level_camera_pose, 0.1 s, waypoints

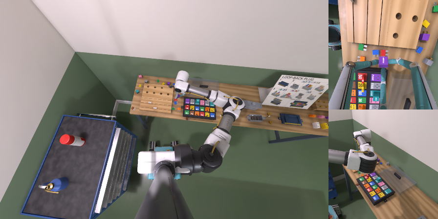R 127 988 516, 2 100 5, 51 -6 86, 26, tips 0 -20 199, 19 11 199, -14 8 198. Base. Camera 1083, 0 93 36, 100 0 0
R532747379502600505551494586026t500500500i500500500m500500500 B500500500

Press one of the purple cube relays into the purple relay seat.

R541752379500600500559499581011t500505499i495494498m501500500
